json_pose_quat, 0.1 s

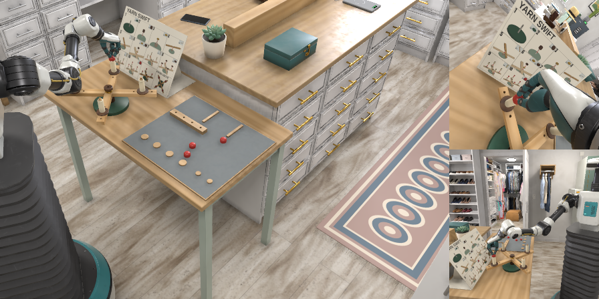R 603 -483 974, 2 -1 -100, 51 -86 2, 4, tips 14 38 125, 24 54 126, 6 59 126, -10 41 66, -22 39 59. Base. Camera -1261 -395 2088, 69 -24 -69, -31 -95 2
{"arm": {"position": [0.603, -0.483, 0.974], "rotation": [0.009, 0.965, 0.264, 0.006], "gripper": 0.004, "thumb": [0.014, 0.038, 0.125], "index": [0.024, 0.054, 0.126], "middle": [0.006, 0.059, 0.126], "ring": [-0.010, 0.041, 0.066], "little": [-0.022, 0.039, 0.059]}, "base": [0.000, 0.000, 0.000]}

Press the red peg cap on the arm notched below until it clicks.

{"arm": {"position": [0.601, -0.483, 0.960], "rotation": [0.003, 0.964, 0.264, 0.001], "gripper": 0.000, "thumb": [0.016, 0.046, 0.122], "index": [0.023, 0.050, 0.124], "middle": [0.006, 0.051, 0.124], "ring": [-0.010, 0.041, 0.064], "little": [-0.021, 0.040, 0.058]}}
